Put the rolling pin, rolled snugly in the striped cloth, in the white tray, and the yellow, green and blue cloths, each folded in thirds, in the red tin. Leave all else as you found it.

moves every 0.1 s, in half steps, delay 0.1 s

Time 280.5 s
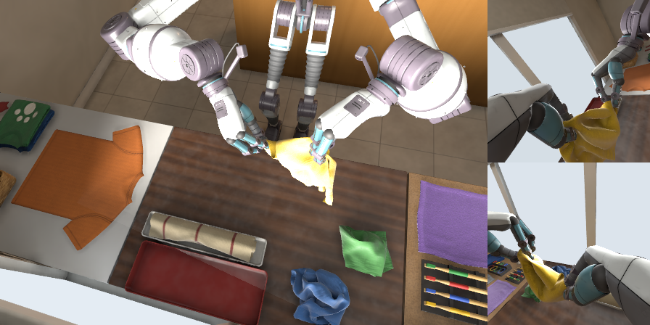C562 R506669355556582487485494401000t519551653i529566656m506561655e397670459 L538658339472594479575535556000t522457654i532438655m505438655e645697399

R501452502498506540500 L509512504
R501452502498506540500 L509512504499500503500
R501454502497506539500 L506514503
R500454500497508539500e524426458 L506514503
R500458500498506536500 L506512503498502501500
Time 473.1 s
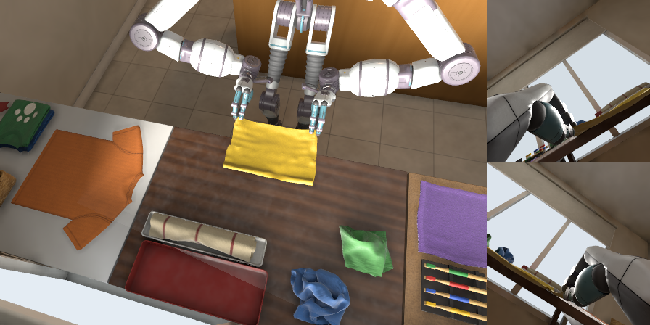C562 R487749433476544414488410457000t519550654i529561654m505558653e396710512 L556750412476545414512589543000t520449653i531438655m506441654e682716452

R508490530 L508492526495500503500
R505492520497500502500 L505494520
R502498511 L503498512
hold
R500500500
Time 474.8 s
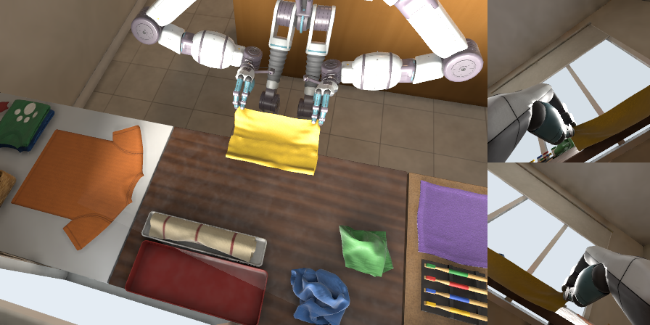C562 R488739437476542412488409460000t519550654i529561654m505558653e396711521 L558740416475542413511591540000t520449653i531438655m506441654e684714454

R489464458503500501500 L492466463502500499500
R490468455506500499500 L490470459504500500500
R488472451508500498500e487478477 L490472455506500499500
R487474450508500498500e488478475 L488476451508500498500
R486478448510500497500e488476475 L490478450510500497500
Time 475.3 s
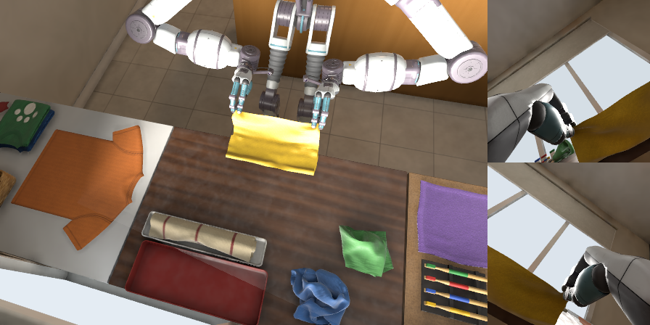C562 R485731426476546414488411456000t519550654i529561654m505558653e393707517 L555733406476545414512589544000t520449653i531438655m506441654e685710448

R487484450511500496500e491480477 L488486451512500497500
R489490453513500495500e491482477 L490490455514500496500
R490498455516500495500 L489498458516500495500
R488502456518500494500 L490500459518500494500
R488506456522500494500 L490506459522500494500
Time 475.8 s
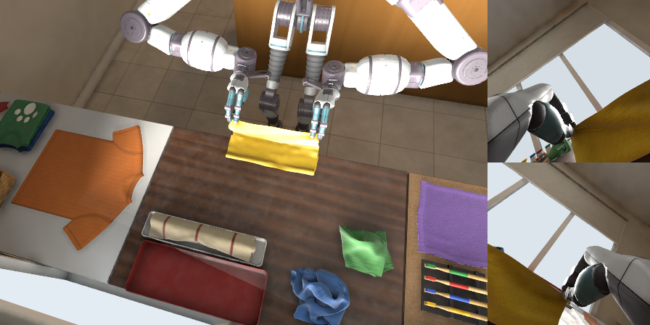C562 R482729413478558421484418445000t519550654i529561654m505559653e390701510 L552731393478558421515582555000t520448653i531438655m506441654e683706441

R489508458526500492500 L491506461527500494500e495480471
R491508461528500493500 L492508463528500493500e494478469
R491508464528500493500 L493508465528500493500e494478469
R493510467528500493500 L494510469528500493500
R493510472529500490500e493474472 L494508473528500493500
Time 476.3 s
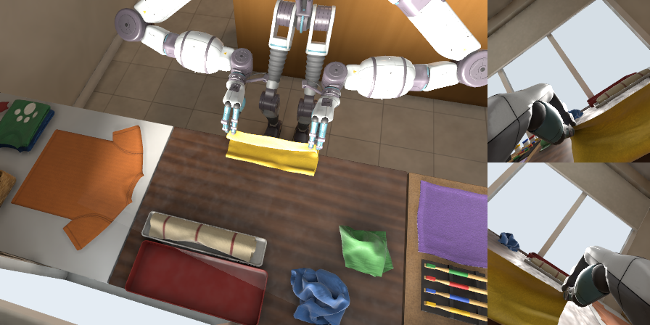C562 R480732404482575437480434427000t519550653i530561654m505559653e389696504 L550734385482575437520566573000t520448653i531437655m506440654e682702434

R494510473529500490500 L495510475530500492500
R494512473532500491500 L495512475532500491500
R494514473532500491500t506531487 L495512475533500490500
R493514476533500490500 L496514477533500490500i497522490
R494514478533500490500e498474469 L497514479532500491500e485478467
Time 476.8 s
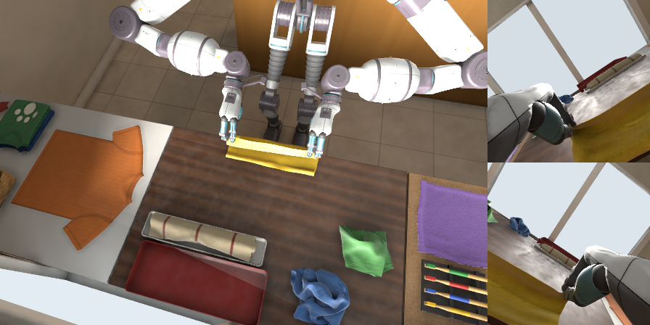C562 R479736399488589456476455414000t519551653i530561654m505559654e388692498 L549737380488589457524545586000t520448653i531437655m506440654e680699428

R496516481534500492500e499474466 L499514482533500493500
R494516482534500492500e501476465 L497514483534500492500
R496518486535500489500e503480468 L498516485536500491500
R496518486537500488500 L496518486538500490500
R498516485538500490500 L498516485538500490500
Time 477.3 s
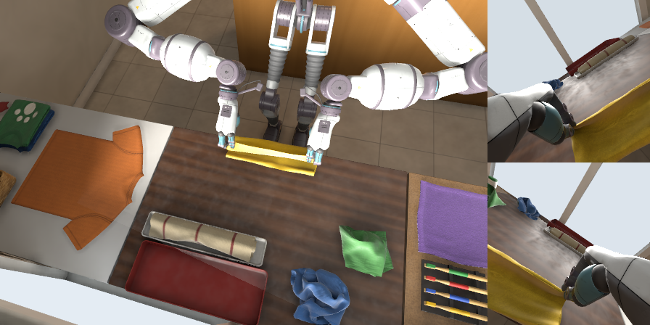C562 R478742395497599488474487404000t519551653i530562655m505560654e388685489 L549742377496599488527513596000t520448652i531437655m506440654e675694419

R499516487538500490500 L499516487538500490500
R499516487533500490500 L499516487533500490500
R498512489527500491500 L498512489528500493500
R499512494522500494500 L499510494522500494500
R498504497 L499506498514500496500
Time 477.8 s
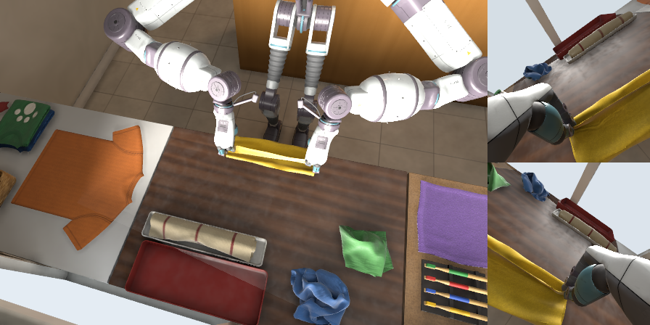C562 R478745393504599515474515405000t519552653i530562655m505560654e390684482 L549746376504599515527485595000t520448652i531437655m506440654e669693413

R500502500504500500500 L499502498
hold
hold
R500500500
hold
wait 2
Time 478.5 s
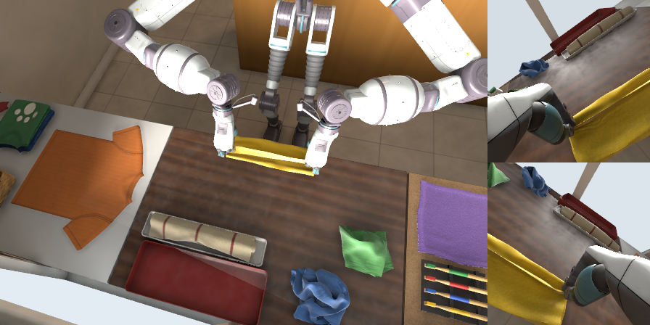C562 R478746393504599517474517405000t518551653i530561654m505561654e390684481 L549746375504598517527482595000t520448652i531437655m506440654e668693412

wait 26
R500500500502500499500 L500500500502498499500
R500502496510500497500e500490488 L498502497508498498500
R499504494516500495500 L498504492516500495500
R497506490522500494500 L499506487524500493500
R497506490526500492500 L498506485527500491500e476492475
R496504489526502492500 L496504489526500492500
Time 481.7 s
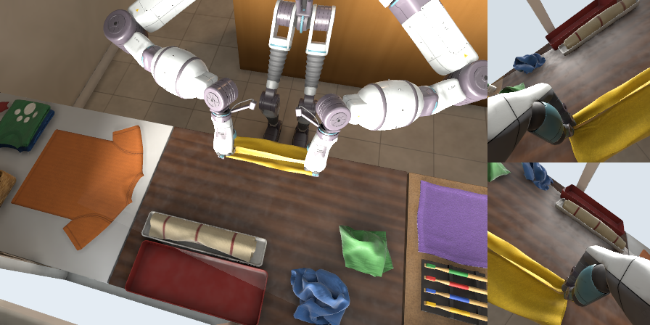C562 R478747393509595530475532408000t518552653i530561654m505561654e392682477 L548747374508595531525468591000t520447652i531437655m506440654e664693409

R498504492520500495500 L497504490520500495500
R498502497512500497500
L501500497504500500500
L501498502
hold
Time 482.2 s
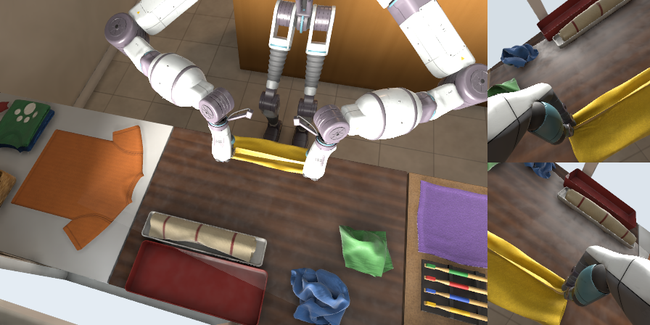C562 R478747392511591540476541412000t518552653i530561655m505561655e393682473 L548747373511591540525459588000t520447652i531437655m506440654e661692406

hold
hold
hold
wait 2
R500500500498500501500 L499500498497500499500
R501500497496500500500t506522491i499487494m501496497 L499498498496500500500t504481492i498515494m501503497
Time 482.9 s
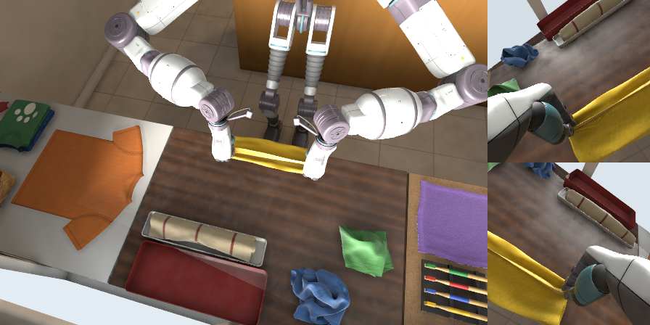C562 R478747392511591539476541412000t518552653i530561654m505561655e393682474 L548747373511591539524459588000t520447652i531437655m506440654e661692406

R501500497494500501500t504499498i500507500m501513500 L498498497494500501500t502503498i500495499m500486500
R499498498494500501500t504481501i500525501m501524502 L500498496494500501500t502521501i500474501m500473500
R498498497492500502500t504471502i501529500m501528501 L499498494492500502500t501530502i499474501m500468502
R497500490489500504500t502471501i500525499m500519499 L497498490489500504500t501528502i498476499m500479501
R495502484484500505500t500485500i500511499m500511499 L495500484484500505500t500514500i499489498m500491500
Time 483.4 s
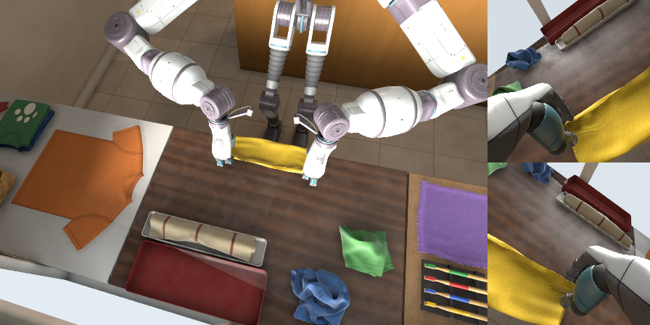C562 R477747390509594533475534409042t522528654i530590655m506589655e392682475 L548747371509594533525466591043t521473654i530411656m506408655e662692407

R495502480481500507500m500504499 L495502480481500507500i500496499
R493502476478500506500 L493502476478500506500
R492502474478500506500t500501500 L492502474478500506500
R491500473480500505500 L491500473480500505500
R493500472480500505500e498500504 L493500472481500507500t500499500
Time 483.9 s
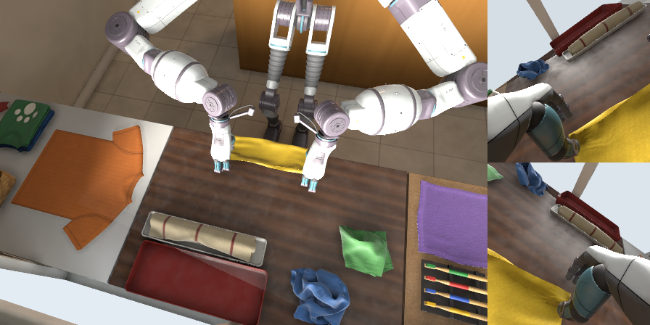C562 R476747384505598518474518405051t522522654i530593654m506593654e392684477 L546747365505598518526482595051t522478653i530407655m506407655e664693409

R493498472482500506500 L493498472482500506500
R492498474482500506500 L495498475484500505500
R494492482484500505500 L494492482484500505500e506496503
R497488495484500505500 L499488494484500505500
R501472506484500505500 L500472504481500504500
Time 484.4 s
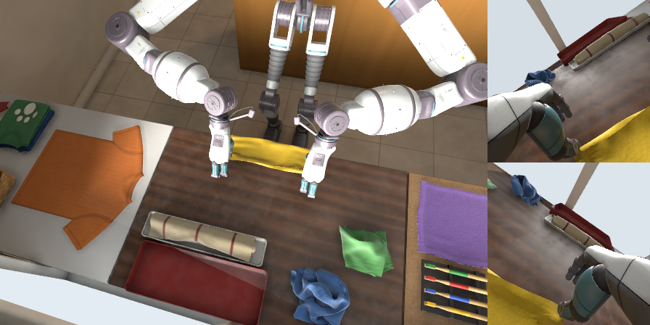C562 R474746378500600502473502404050t522523654i530593654m506593654e392684478 L544746359500600502526498596050t522477653i530407655m506407655e665694410

R506462518484500505500 L504462514484500505500
R508462526482500506500 L505462520482500506500
R509476532482500506500 L509476527482500506500
R511492540482500506500 L510490538481500504500
R515500549480500505500e490510536 L513498550481500504500
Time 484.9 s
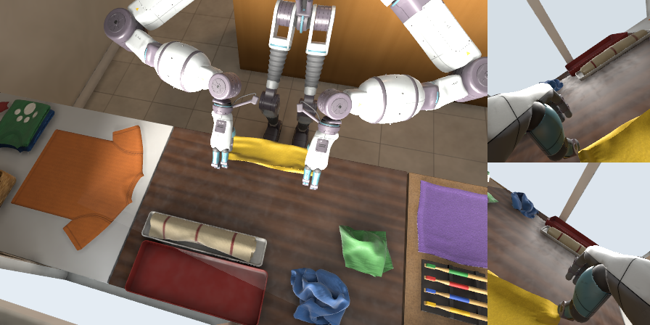C562 R475739383497599488473488404050t522523654i530593654m506593654e390684483 L545739363496599488526512596050t522477653i530407655m506407655e669693413

R516504560480500505500 L514504561480502505500
R517506566478500506500 L517504566478502506500e535506540
R516508564479500508500 L516506564478500506500e529510539
R515512558477500509500 L515508558476500507500e525514539
R515516549474500508500 L514516552476500507500e522522543
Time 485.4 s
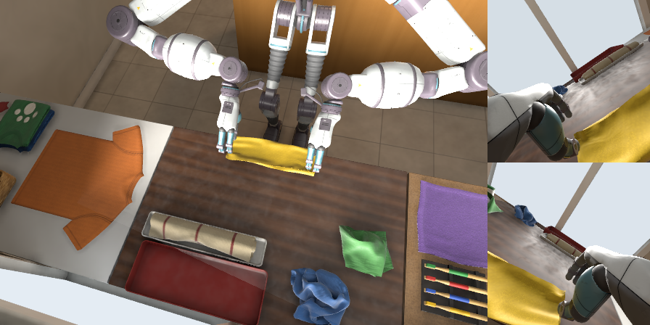C562 R479739398491594467475466409050t522523654i530593654m506593654e388690494 L549739378491594468525534591050t522477653i530407655m506406655e678696424

R514524548474500508500 L514522548473500506500e522524545
R513530546473500509500 L513528546472500507500e516528548
R512536544471500510500 L510534545470500508500e514530548
R510540541471500510500 L511540542470500508500
R509538536473500509500 L509538536472500507500
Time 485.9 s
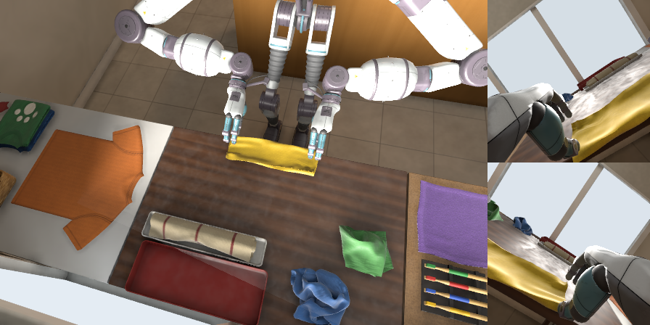C562 R482745407486584448477446419050t522523654i530593654m506593654e390697502 L552745388485584448522554581050t522477653i530407655m506406655e682701434

R508534530478500506500 L508534530478500506500
R506526522482500506500 L506526522484500505500
R504514511 L503516512490500503500
R502508503497500502500 L500508504496500500500
hold
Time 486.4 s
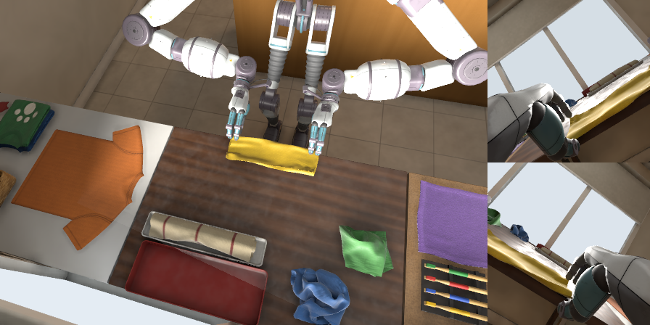C562 R484750413482574436480433428050t522523654i530593654m506593654e393704509 L553750393482574436520567572050t522477653i530407655m506406655e683707442

hold
hold
R499508498 L501510502498500501500
R497516495 L501522506
R498524492 L502532508496500500500
R498524492e503504494 L501530506496500500500e496510505
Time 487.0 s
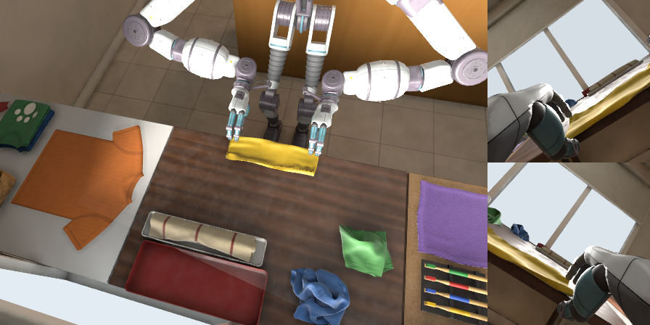C562 R483752412482575436480433428050t522523654i530593654m506593654e393705509 L553752393482574435520567571050t522477653i530407655m506406655e683708442

R500524496e501502495 L502528503496500500500e497508502
R498520497e502502496 L501522502497500502500e497506502
R499520498e501506502 L500520500
R500516500e501506502 L500516500498500501500
R502510503497500499500e501506502 L499510503496500500500
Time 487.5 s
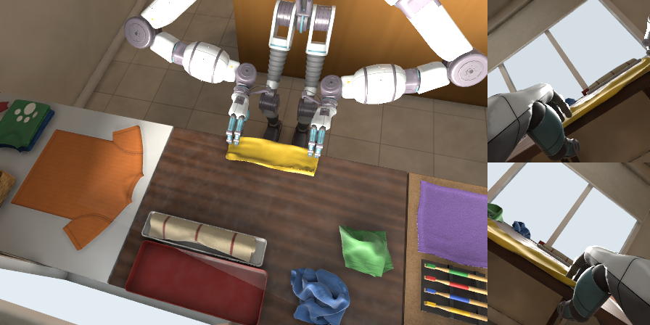C562 R483757411482574436480433428050t522523654i530593654m506593654e394706508 L554759394481571433519570569050t522477653i530407655m506406655e682710444

R502510508494500501500 L500508504496500500500
R503510512490500503500m500498500 L500508504494500501500
R503510517489500504500i500498500 L503506505494500501500m500502499
R504510519488500503500i500497500 L501506506494500501500
R505508516489500502500i500496500m500496500 L500506504497500502500i500503499m500503499
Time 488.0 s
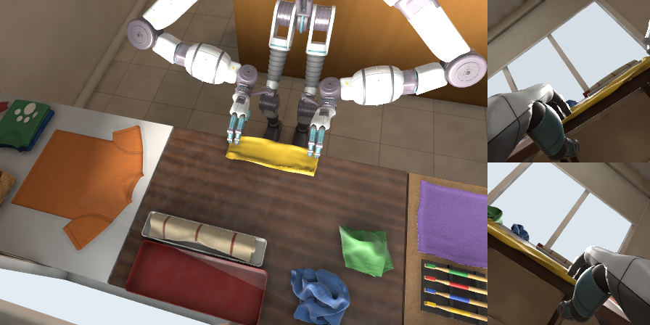C562 R484759413481570431481428433052t522523654i530596655m506596655e395709509 L554760395480568429518574565052t522477653i530405655m506405655e682712445

R503506510494500501500m500495500 L501504502m500503500
Ri500495500 L503504501500500500500m500503500
Li499503500m500504500
Rm500495499 L500504500
Ri500495499
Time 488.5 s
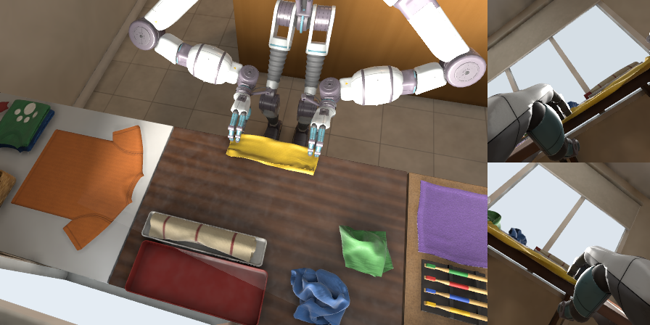C562 R484759415480565427482424437051t522523654i530594655m506595655e396710511 L554760395480566427517575563051t522477653i529406654m506406655e681712445

Li500503500
R500504500500500500500t499504499i500498499m500498499 L502504499500500500500t500497500i500504500m500501500
R500504500497500502500t499507500i500499500 L502502499496500500500t500494500i500507500
R500502500492500502500t500510500m500499500 L500502500492500502500t500491500i500510500
R500500500490500503500t500499500i500499500 L499500498490500503500t499490500i500508500
R500498500490500503500t501505498i500493499m500495499 L500500500490500503500t500495499i500506499m500504499
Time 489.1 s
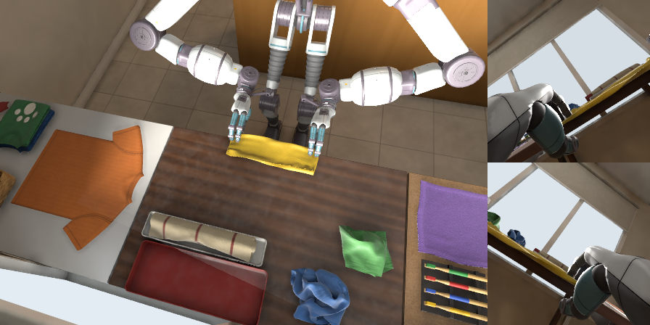C562 R484759415479562424483422440043t521531653i530594655m506594655e396711511 L554760395479562425516578560041t522470653i529410655m506407655e681713446

R499496498490500503500t500501500i500498500m500498500 L500500500492500502500t500502500i500503499m500502500
R500496500492500502500i500496500m500496500 L501500502492500502500t500501500m500505500
R500496500492500502500t500501501i500495501m500494501 L500498500492500502500t500499501m500506500
R501498502492500502500t500503500i500491500m500491500 L500498500492500502500
R500498500492500502500t500504500i500495500m500495500e501500495 L500498500494500501500t500497500m500505500
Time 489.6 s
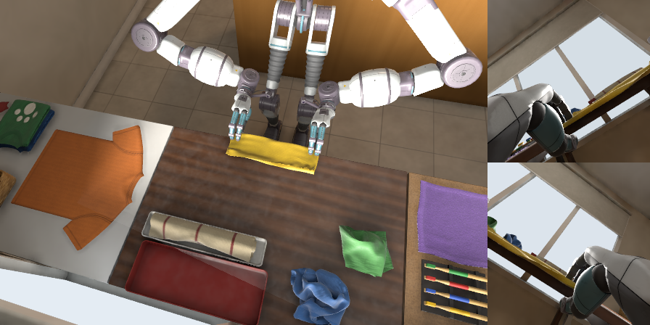C562 R484758414478556420485417446035t522532653i530587655m506587655e397712511 L554759395478556420514583554034t522467653i529413654m506413654e680715447

R500500500t500501500 L500498500496500500500m500505500
Rt501511497i500492498m500496498 Lt500499499m500501500
Rt499500500i500498500m500498500 Lt501489497i500507499m500502499
Rt500502499i500497499m500498499 Lt499500500i500501500m500502500
Rt500509498i500491498m500496499 Lt499501501i500503500
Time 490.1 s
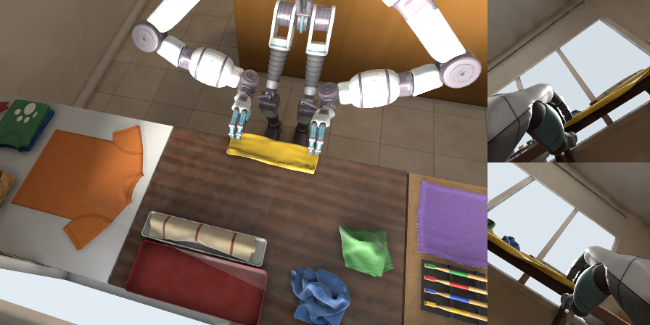C562 R484757414477553418486415449023t522538652i530582654m506582654e398713510 L554758395477554419514584552023t522460652i529417654m506417654e680715447

Rt500498500i500499500m500499500 Lt499503501m500501500
Rt500505499i500494499m500498500 Lt501489497i500508498m500504498
Rt499493502i500500501m500500501 L500502500t500501500i500499500m500501500
Li500501501m500501500
Lt500498500i500502500m500502500
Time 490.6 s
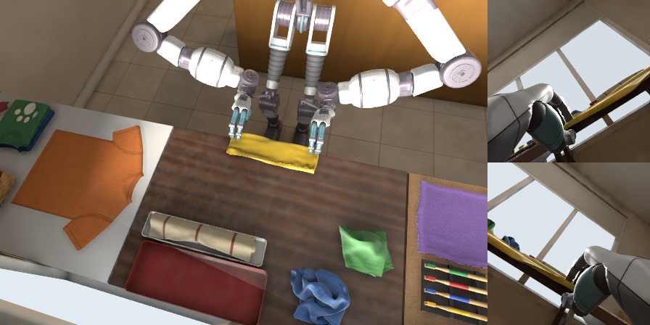C562 R484757415477553418486415449023t521538653i530581655m506581655e398713510 L554758395477554419514584552023t521461652i529418654m506419654e680715447

Lt501486496i500509497m500505498
Ri500499499 Lt500502501i500501500m500501500
L500502500500500500500
hold
Li501500501
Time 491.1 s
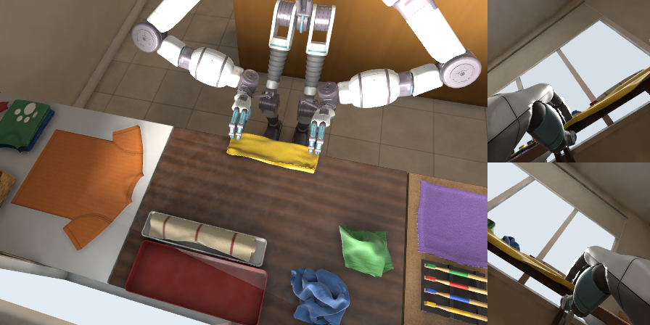C562 R484757415477553418486415449025t521536653i530581655m506581655e398713510 L554758395477553419514585551023t521463653i529419655m506419654e680715447

Ri500498500 Lt500502500
Rm500498499
Rt500501500 Lt500498500i500503500
R499498498502500499500t500504500i500495500m500495500 L501498497502500499500t500494500i500507499m500505500
R499494498503500498500t500505500i500494500 L500494496504500500500i500508499
R501490497508500498500i500493500m500495500 L499490494508500498500t500495500i500508499m500505500
R501488497510500497500t500504500i500493499m500494499 L498490497510500497500t500495500i500507500m500506500
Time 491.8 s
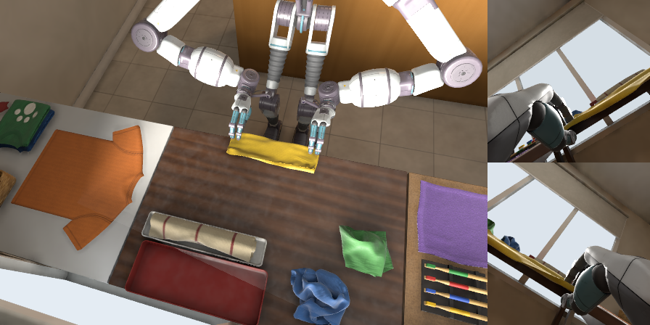C562 R484756414478554419485416448018t521540653i530578655m506578655e397712510 L554757394478555419514584553015t521459653i530424655m506423655e680715447

R498488497512500497500t500504500i500492499m500494499 L498490497511500496500t500495500i499507500m500505500
R498490497512500497500t500504500i500493499m500495500 L501490497512500497500t500495500i499507500m500506500
R499492498512500497500t500504500i500494500m500495500 L501492497512500497500t500495500i500508499m500506500e505486488
R500494500510500497500t500504500i500494500m500495500 L501494497510500497500t500495500i500509499m500506500
Rt500505500i500494500m500495500 L499498498506500499500t500493499m500507499
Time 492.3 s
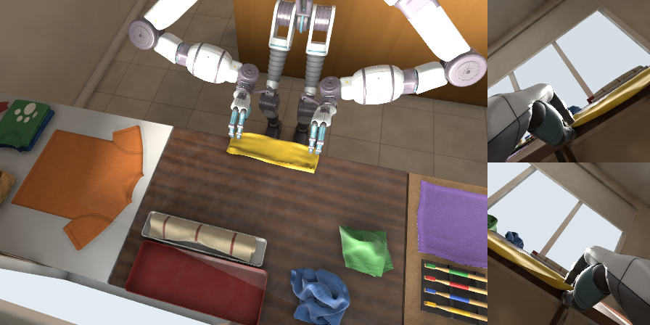C562 R484754414479563426483423439004t521545653i530569655m506569655e395709511 L554755394479563425517577561003t521454654i530431656m506430656e682711445

Rt500505500i500492499m500494500 Lt500497499i500504498m500508499
R500502500502500499500t500506500i500494499m500494500 L500502500502500499500t500492498i500507498m500504498
Rt500504499i500496498m500493499 L500504500t501480494i499515495m501507496
Rt501513496i499488496m501494497 Lt503468488i499521491m501510494
Rt502525491i498481493m501490495 Lt504464485i498525489m501511494
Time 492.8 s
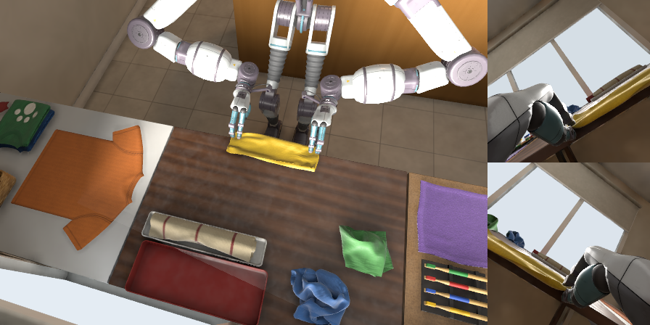C562 R484753414480564426483423438000t521545655i530566656m505566656e395709511 L554754394480564426517577562000t521453654i533435656m506435654e682711445

Rt504536485i498475489m502487493
Rm501488494 Li492520491
Li495522490m501508496
Li497523490
hold
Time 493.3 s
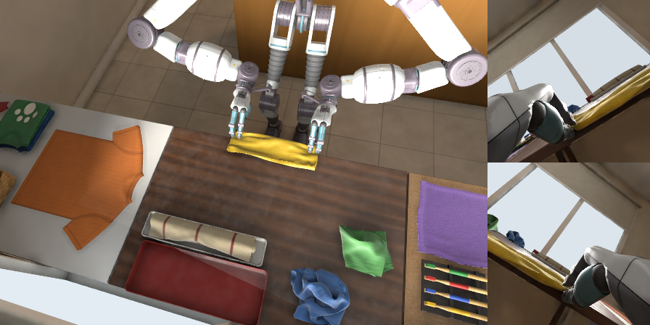C562 R484753414480564426483423438000t521546654i531565656m505565655e395709511 L554755394479564426517576562000t519451654i531435656m505436653e682711445

hold
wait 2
R498494492498500501500 L500492493498500501500
R495480487 L497478488
R494468482496500500500e491484489 L497464483496500500500
R493460481496500500500 L494454482496500500500
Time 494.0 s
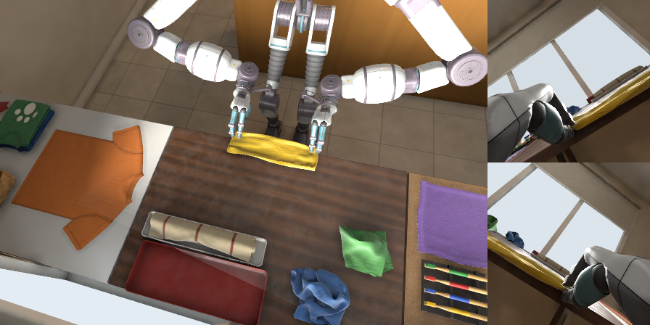C562 R484752413479564426483423439000t521546654i531565656m505564655e395709510 L554753393479564426517577562000t517451653i528435656m505435654e682710444

R494454478 L495450480
R491452473498500501500 L492448474498500501500e500486479
R486446464 L486444464e496484472
R481442455 L481442455e491486468
R473438446 L476440447500502500500e487486466
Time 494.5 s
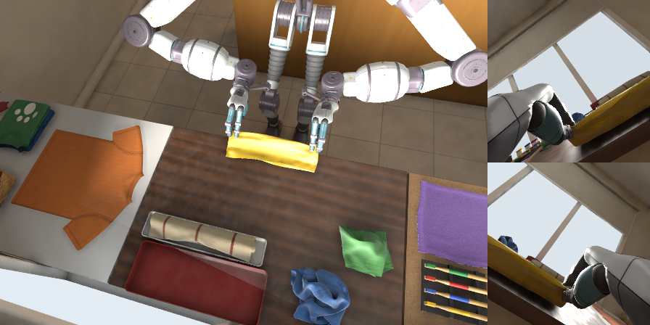C562 R482740407479562424483421440000t521546654i531565656m505564655e392704507 L552740387479562425517578560000t517451653i528435656m505435654e682707440

R471442443 L473442442e485486462
R469442439 L470444436e480488461
R466446437 L467446436498502501500e477490460
R462450434 L465452435500502500500e471494457
R457450430502500499500 L460452431e466496453
